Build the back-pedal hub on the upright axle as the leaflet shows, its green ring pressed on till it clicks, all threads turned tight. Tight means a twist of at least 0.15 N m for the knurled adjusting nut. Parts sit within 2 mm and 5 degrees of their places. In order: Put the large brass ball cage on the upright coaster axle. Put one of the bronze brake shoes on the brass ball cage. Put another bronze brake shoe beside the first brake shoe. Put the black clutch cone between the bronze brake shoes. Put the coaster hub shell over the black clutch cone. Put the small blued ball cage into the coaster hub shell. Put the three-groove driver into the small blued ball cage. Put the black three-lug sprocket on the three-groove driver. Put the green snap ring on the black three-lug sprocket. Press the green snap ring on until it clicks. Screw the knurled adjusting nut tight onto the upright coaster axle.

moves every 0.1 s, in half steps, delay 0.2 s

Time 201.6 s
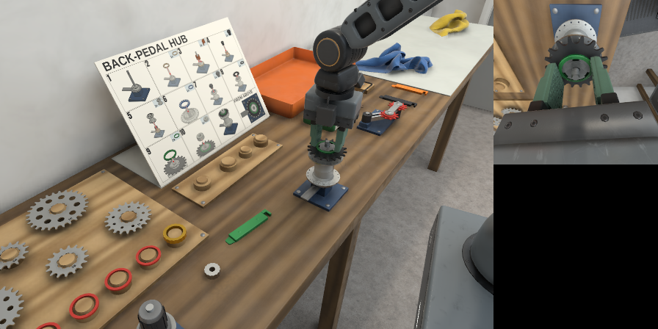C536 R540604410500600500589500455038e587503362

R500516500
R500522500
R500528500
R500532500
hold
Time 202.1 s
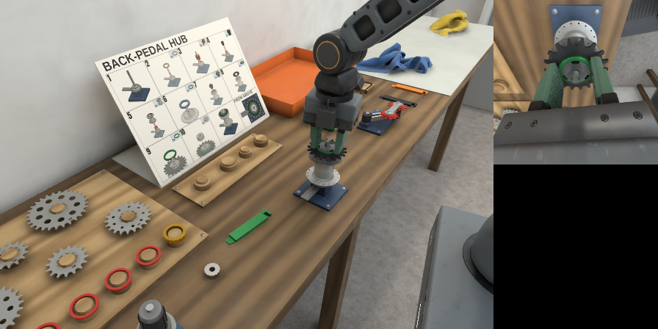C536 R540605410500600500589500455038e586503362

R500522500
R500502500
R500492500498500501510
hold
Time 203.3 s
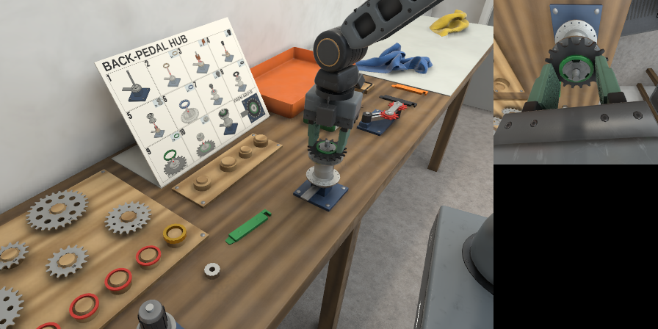C536 R540604410500600500589500455048e587503362

hold
hold
hold
hold
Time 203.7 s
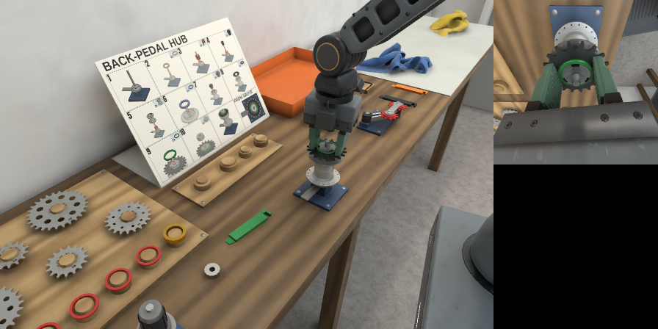C536 R540606410500600500589500455042e586503363

R500498500
R500494500
R500492500
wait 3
R500502500
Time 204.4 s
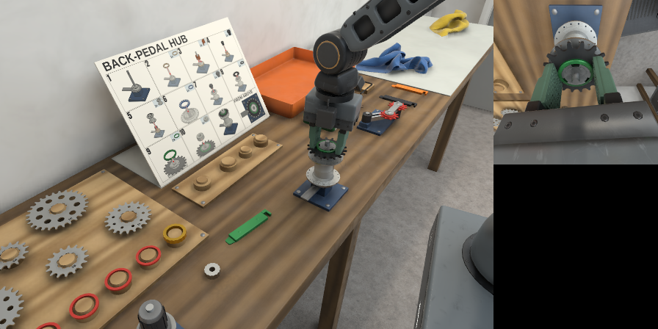C536 R540605410500600500589500455042e586503362

R500506500502500499510
R500506500500500500509
hold
hold
hold
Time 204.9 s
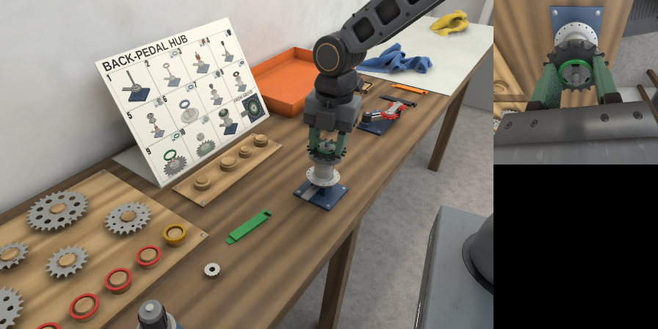C536 R540606410500600500589500455042e586503363

hold
R499498498
R494482494
R486466488500500500491
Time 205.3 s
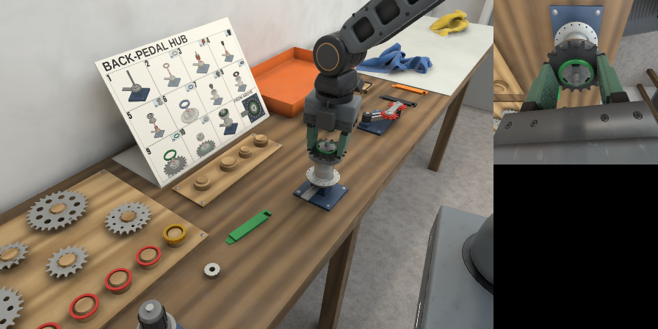C536 R540606410500600500589500455051e586503363

R464470467
R443486447
R430504434
R427516431
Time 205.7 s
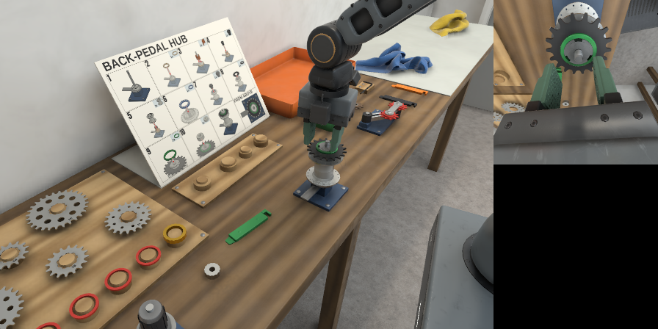C536 R534601405500600500589500455042e587502360

R425524430
R425528430
R425532432
R427536431
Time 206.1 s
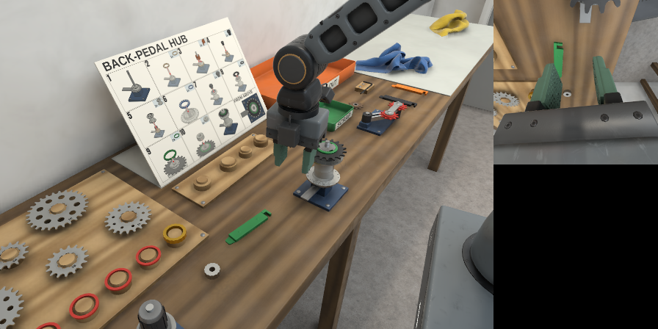C536 R519604391500600500589500455042e580504358

R427538431
R428540433
R429542435
R429544435
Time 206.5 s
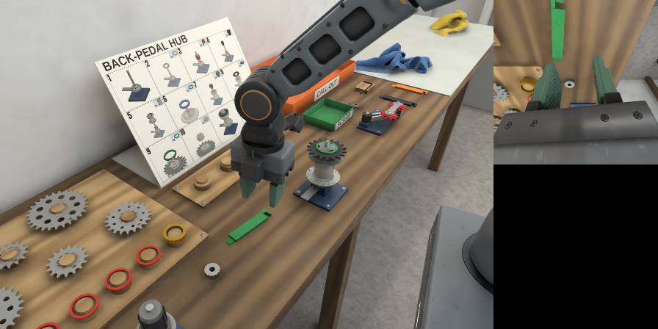C536 R504611376500600500589500455042e569508356

R431546436
R434548439
R449544453
R467538469
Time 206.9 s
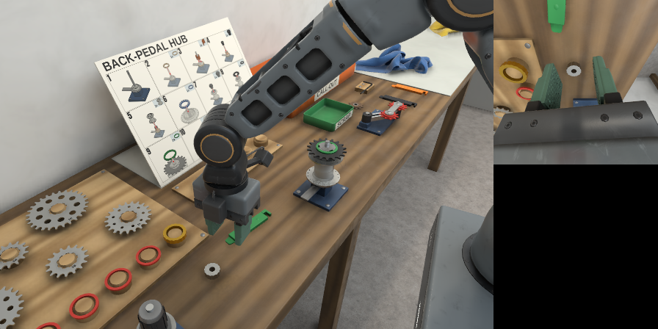C536 R489620363500600500589500455042e556516353

R482522485
hold
hold
R501500502
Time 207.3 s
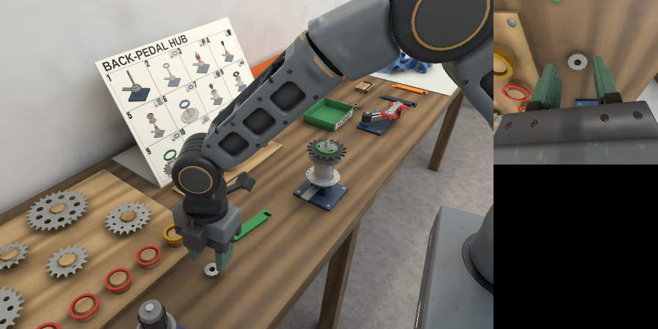C536 R483627357500600500589500455042e548523350

hold
hold
R501516497
R503534495
R503540495
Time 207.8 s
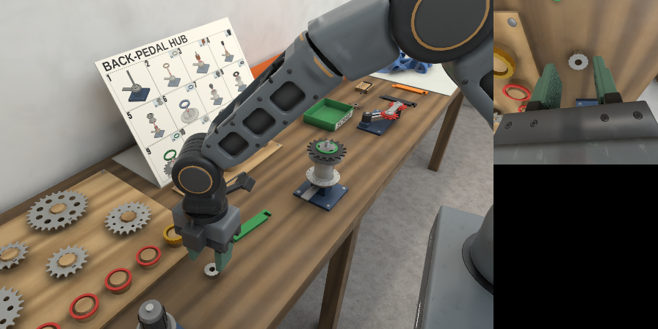C536 R483627357500600500589500455042e548523350

R501532497
R502516499
R500506500
hold
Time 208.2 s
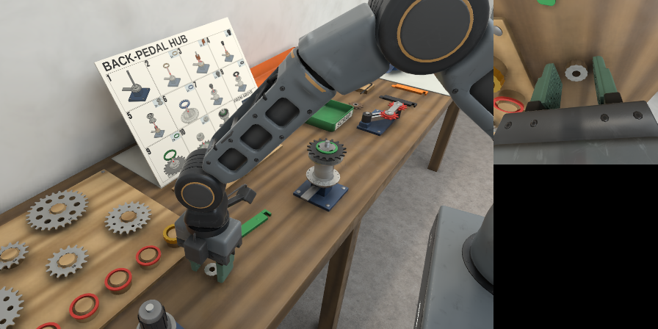C536 R483633356500600500589500455042e545526350

R500500500500500500495
hold
hold
hold
R500500500500500500495
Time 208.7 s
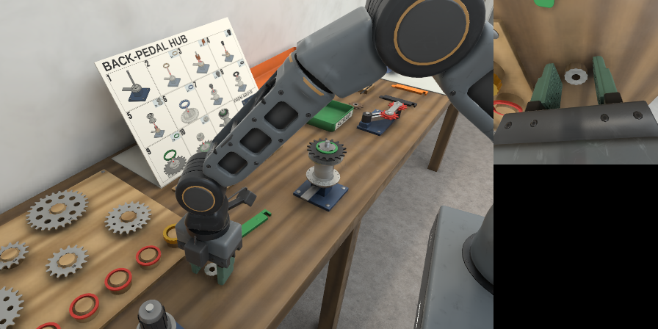C536 R483635356500600500589500455040e544527350

hold
R500500500500500500495
hold
R500498500500500500495
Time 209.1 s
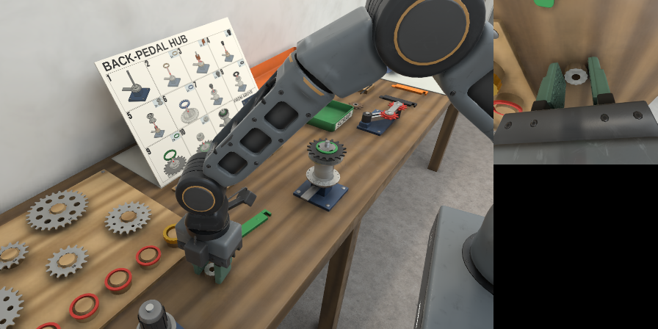C536 R483635356500600500589500455028e544527350

hold
R501496502
R501480502500500500505
R506458504500496500500
